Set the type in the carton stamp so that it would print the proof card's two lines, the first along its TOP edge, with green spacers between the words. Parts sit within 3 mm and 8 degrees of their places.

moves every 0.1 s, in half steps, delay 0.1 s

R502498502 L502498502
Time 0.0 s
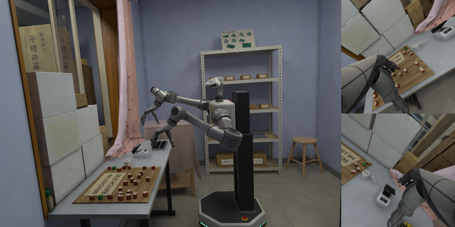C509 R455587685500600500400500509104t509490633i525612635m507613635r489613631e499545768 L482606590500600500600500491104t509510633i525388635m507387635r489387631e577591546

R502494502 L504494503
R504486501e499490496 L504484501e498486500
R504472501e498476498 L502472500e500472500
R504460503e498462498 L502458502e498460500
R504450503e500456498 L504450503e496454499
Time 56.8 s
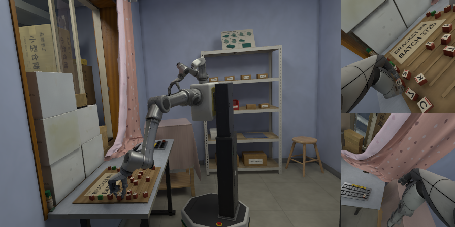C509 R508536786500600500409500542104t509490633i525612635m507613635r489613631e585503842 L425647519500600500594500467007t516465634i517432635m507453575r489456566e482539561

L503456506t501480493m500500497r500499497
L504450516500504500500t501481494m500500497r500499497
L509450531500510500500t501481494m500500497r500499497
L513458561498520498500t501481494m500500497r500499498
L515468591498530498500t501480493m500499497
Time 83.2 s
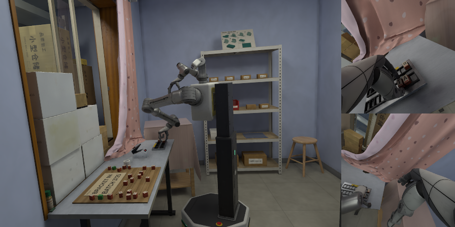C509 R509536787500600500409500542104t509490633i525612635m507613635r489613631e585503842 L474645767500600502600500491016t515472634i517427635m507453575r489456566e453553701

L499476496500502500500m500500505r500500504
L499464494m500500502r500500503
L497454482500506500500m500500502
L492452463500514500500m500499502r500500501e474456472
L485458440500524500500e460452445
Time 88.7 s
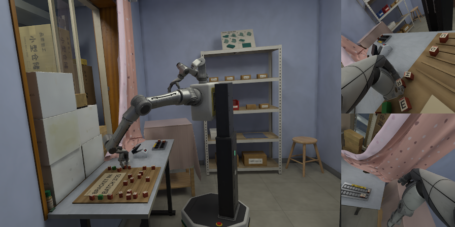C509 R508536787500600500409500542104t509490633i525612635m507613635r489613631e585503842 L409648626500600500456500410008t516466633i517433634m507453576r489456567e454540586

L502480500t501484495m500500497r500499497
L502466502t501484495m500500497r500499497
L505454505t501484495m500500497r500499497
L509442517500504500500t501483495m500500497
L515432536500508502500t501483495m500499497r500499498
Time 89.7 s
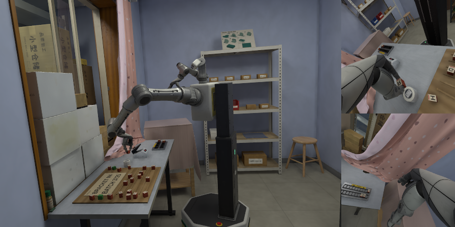C509 R508536786500600500409500542104t509490633i525612635m507613635r489613631e585503842 L416624646495600499442497419008t516466633i517432635m507452568r489454560e456524585

L553474628501530506500t501484495
L553486628501530508500t501484495
L553494628501530508500t501484495
L553498628503530508500t501484495
L553498626503530508500t501484495
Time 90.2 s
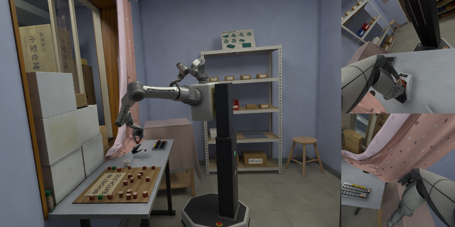C509 R508536787500600500409500542104t509490633i525612635m507613635r489613631e585503842 L429618680488599501422491438008t516466633i517432635m507451568r489454560e445519603

L553498626503530508500t501484495
L553498626503532508500t501484495e467504622
L553498626505530507500t501484495e476506625
L553500626505530507500t501484495e484512628
L553506624505530505500t501484495e493522630
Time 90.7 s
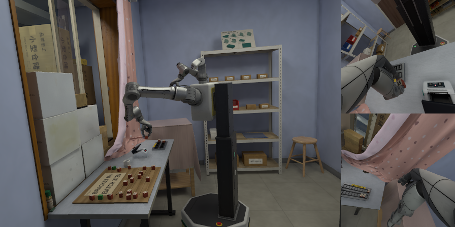C509 R508536787500600500409500542104t509490633i525612635m507613635r489613631e585503842 L442618716482598508408486462008t516466633i517432635m507451568r489454560e435520634

L551512624507530505500t500484495e503524631
L551520624507530507500t500484495e511536628
L550526622507530507500t500484495e521542626
L547530616507528507500t500484495e527544617
L544536607507526507500t500484495
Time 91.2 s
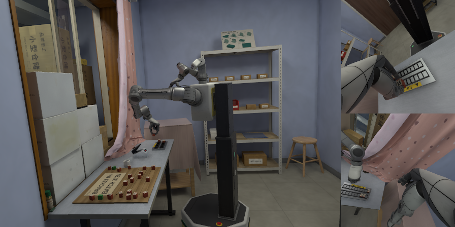C509 R508536787500600500409500542104t509490633i525612635m507613635r489613631e585503842 L455623751480597517402482489008t516466633i517433635m507451568r489454560e437527669

L535534584507520505500t500484495
L527536559507516503500t500484495
L513532532t500484495
L504530512502504502500t500484495
L500522502t500484495
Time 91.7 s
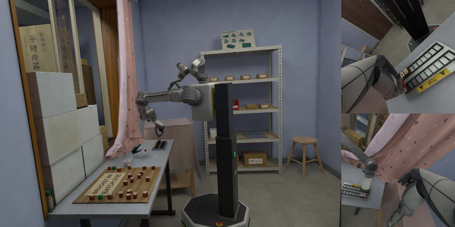C509 R509536787500600500409500542104t509490633i525612635m507613635r489613631e585503842 L464633772480595524403478506008t516466633i517433635m507451568r489454560e444539690

L502518498t500484495
L501512496t500484495
L499508496t500484495
Lt500484495
Lt500484495
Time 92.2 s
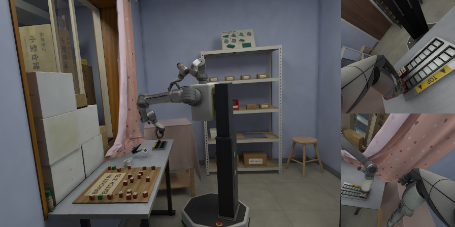C509 R509536787500600500409500542104t509490633i525612635m507613635r489613631e585503842 L464637773480595525403478506008t516466633i517432635m507451568r489454560e445542691

Lt500484495
L502498498t500484495
Lt500484495
Lt500484495
Lt500484495
Lt500484495
L499498496t500484495
L499498494t500484495i503517494
Lt500484495
Lt500484495
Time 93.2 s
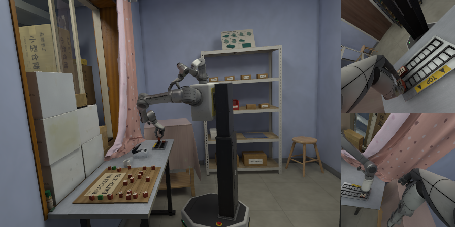C509 R509536787500600500409500542104t509490633i525612635m507613635r489613631e585503842 L464638772480595525403478506008t516466633i517433635m507451568r489454560e445543691

Lt500484495
Lt500484495
L502504498500500498500t500484495
L502512498497500496500t500484495
L500518498t500484495
L500516498t500484495
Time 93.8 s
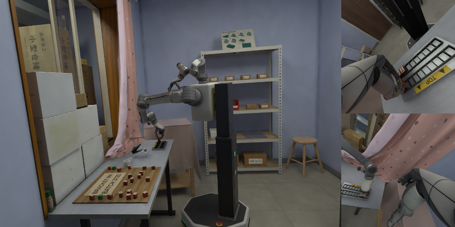C509 R509536787500600500409500542104t509490633i525612635m507613635r489613631e585503842 L464639772481595524402479507008t516466633i517433635m507451568r489454560e445544691

L500512498t500484495
L502508498t500484495
L503504495t500484495
L505502493t500484495
L503500493498498500500t500484495
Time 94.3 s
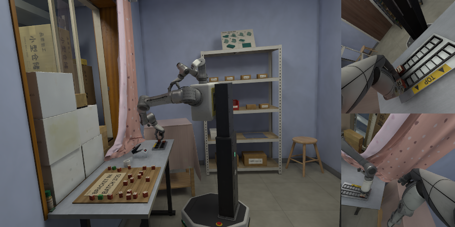C509 R509536787500600500409500542104t509490633i525612635m507613635r489613631e585503842 L464643772482595523402480507008t516466633i517433635m507451568r489454560e446547692

L501502496498500498500t500484495
L498504500491500493500t500484495
L495508507480500485500t500484495
L491510509470500478500t500483495
L489510510468500474500t500483495
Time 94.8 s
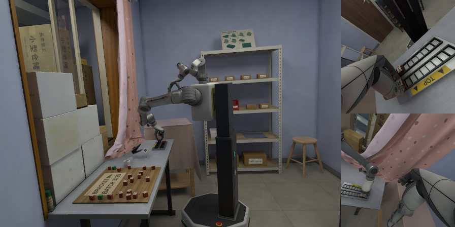C509 R509536787500600500409500542104t509490633i525612635m507613635r489613631e585503842 L463644772487598516401486508009t516466633i517433634m507451567r489454560e449551696

L493506507475500479500t500483495
L500500502t500483495
L502496498t500483495
L501496496t500483495
Lt500483495
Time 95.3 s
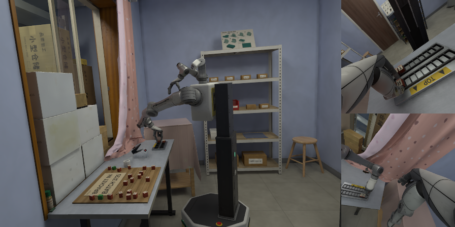C509 R509536787500600500409500542104t509490633i525612635m507613635r489613631e584503842 L462646774502600499400502509008t516466633i517433634m507451567r489454560e460562706

Lt499492498i501508498
Lt500500499i500501500
Lt500501500i500499500
hold
Lt500501500i500499500
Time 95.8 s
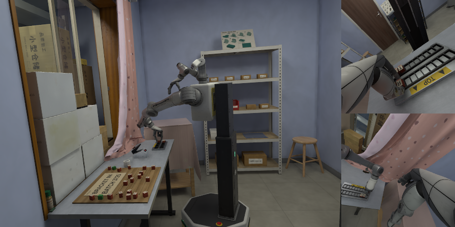C509 R509536787500600500409500542104t509490633i525612635m507613635r489613631e585503842 L462646774501600499400501509011t516468633i517432635m507451567r489454560e460562707

Li500499500
Lt500501500i500498500
Li500499500
L501494496t500502500i500499500m500501504r500501504
L501486496i500498500m500501506r500501506
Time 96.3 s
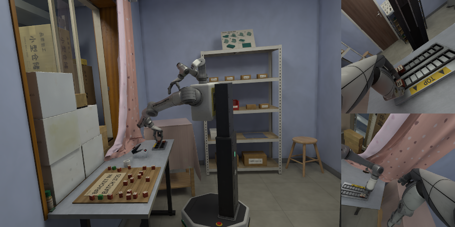C509 R509536787500600500409500542104t509490633i525612635m507613635r489613631e585503842 L462646774501600499400501509013t515470634i517429635m507451567r489454560e460562707

L501476496t500502500m500500506r500501506e496482503
L501466494t500501501m500499505r500501506e490472499
L499462480500496500500t500501501i500499501m500499504r500502505e473464480
L496462462500492498500e457458458
L488470435500486498500i499500500m500500502
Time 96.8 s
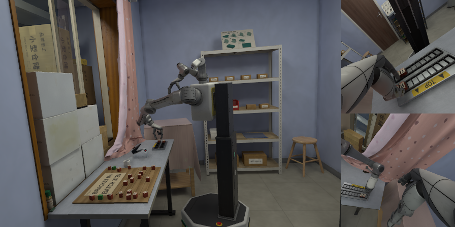C509 R509536787500600500409500542104t509490633i525612635m507613635r489613631e585503842 L462639772501600499400501508017t515472634i517427635m507451576r489456569e456554704

L484482405500480500500r500500501
L481492384500474500500m500501502
L481496369500472498500
L480498365500470498500
L480498363500470498500m499501501
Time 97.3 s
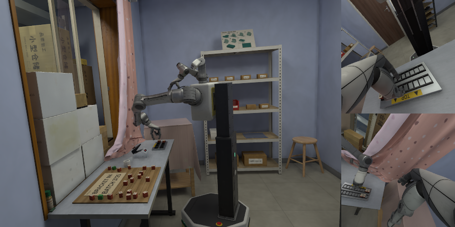C509 R508536787500600500409500542104t509490633i525612635m507613635r489613631e585503842 L458635747501600499401501488017t515472634i516427635m507452578r489457571e438542675

L478498362500470498500
L478500362500470498500m500500501e490478362
L480502363500470498500m500500501
L480500365500472500500
L478500364498472500500
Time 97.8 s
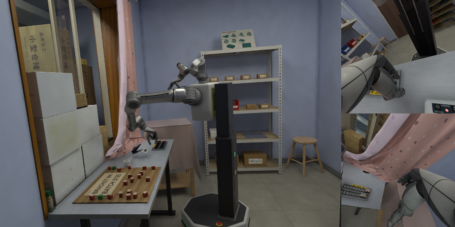C509 R508536787500600500409500542104t509490633i525612635m507613635r489613631e585503842 L453635711501600500408501461017t515472634i516427635m507453580r489457571e434535636

L478498364498470500500
L478498366500470498500
L480500367500470498500
L480500367498470500500
L478500368498472500500
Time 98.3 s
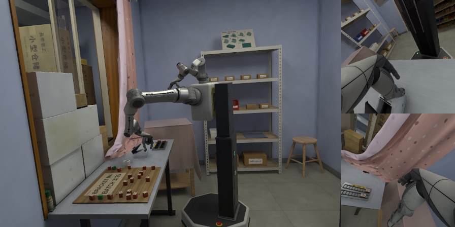C509 R508536787500600500409500542104t509490633i525612635m507613635r489613631e585503842 L446635671501600501425501434016t515472634i516427635m507453580r489457571e449529593

L478500368500472500500
L480500367500470500500e566476426
L480498367498470500500e562476438
L479498370498472500500
L480500367498472500500
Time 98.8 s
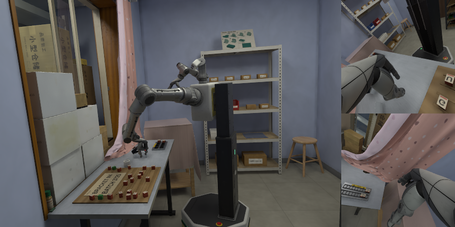C509 R508536787500600500409500542104t509490633i525612635m507613635r489613631e585503842 L441635638501600501443501418016t515472634i516427635m507453580r489457571e464524576

L480500367498470502500
L480498367498470502500
L479498370498470500500
L479500372498470500500
L481502371498472500500
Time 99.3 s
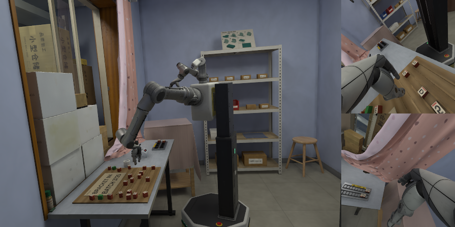C509 R508536786500600500409500542104t509490633i525612635m507613635r489613631e585503842 L435635602501600501468501405016t515472634i516427635m507453580r489457571e478521566

L483508383498474502500
L486514403498478502500
L490518431498484500500
L494520458498490500500e485518508
L499518482
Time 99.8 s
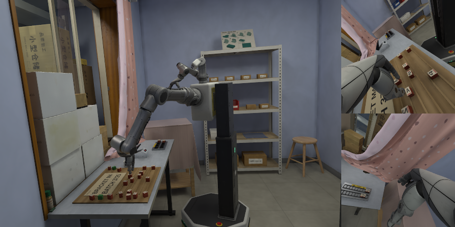C509 R508536786500600500409500542104t509490633i525612635m507613635r489613631e585503842 L431638573500600501490501401016t515472634i516427635m507453580r489457571e480525564

L501512496
L502508500
hold
hold
hold
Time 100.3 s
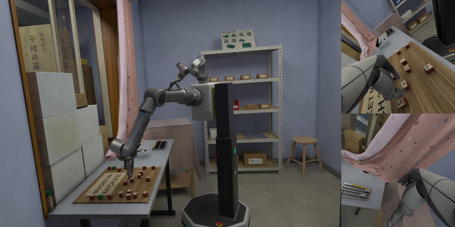C509 R508536786500600500409500542104t509490633i525612635m507613635r489613631e585503842 L430641570500600500492500400016t515472634i516427635m507453580r489457571e478527565

L502498502
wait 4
L503498506
hold
hold
hold
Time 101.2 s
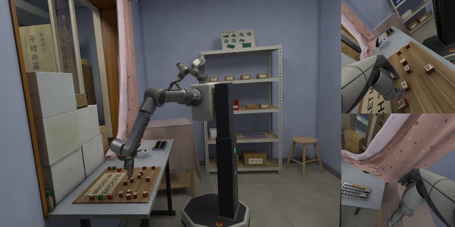C509 R508536786500600500409500542104t509490633i525612635m507613635r489613631e585503842 L430641571500600500492500400016t515472634i516427635m507453580r489457571e478527565

L508506501
L512516500500502500500
L508522501
L504522501
L504518499
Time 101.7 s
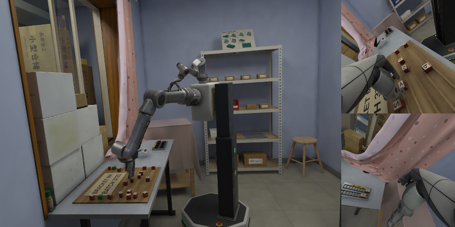C509 R508536786500600500409500542104t509490633i525612635m507613635r489613631e585503842 L432645571500600500491500400016t515472634i516427635m507453580r489457571e477529565

L502510500
L502504502
hold
hold
L502496500
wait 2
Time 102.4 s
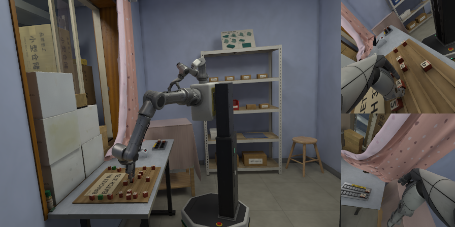C509 R508536786500600500409500542104t509490633i525612635m507613635r489613631e585503842 L432648571500600500491500400016t515472634i516427635m507453580r489457571e476532566

Lt501495500i500503500
Lt501494500i500505500
Lt501494500
Lt501495500i501505500
Lt500497499i500503499
Lt501490497i502510497m500500498r500500498
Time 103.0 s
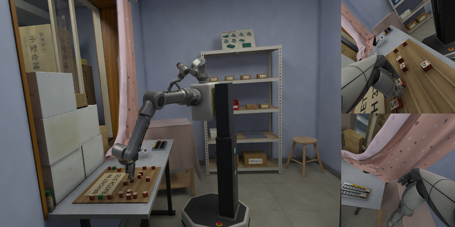C509 R508536786500600500409500542104t509490633i525612635m507613635r489613631e585503842 L432648571500600500491500400009t516467635i516430636m507453580r489457571e476532566

Lt502483494i503517494m500500496r500500497
Lt502480493i503519493r500500497
L502494500t502481494m500500497r500500497
L502486500t501481494i502519494m500500497r500500497
L502474502t502481494m500500497r500500497
